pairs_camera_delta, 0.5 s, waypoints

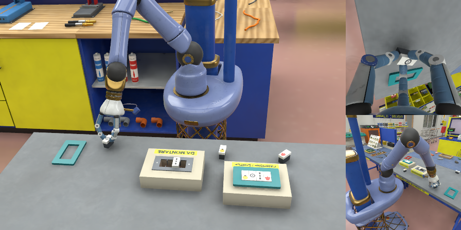R -242 85 1412, -14 97 18, -43 10 -90, 21, tips 0 -18 146, 16 9 145, -17 9 146. Base. Camera 847, -6 -85 -53

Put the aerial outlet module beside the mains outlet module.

position x=+48 y=-41 z=-73 rotation rx=-0.7 ry=-4.8 rz=-2.5 grip=-15 thumb thumb_x=+0 thumb_y=+10 thumb_z=-5 index index_x=-14 index_y=-8 index_z=-7 middle middle_x=+14 middle_y=-8 middle_z=-7
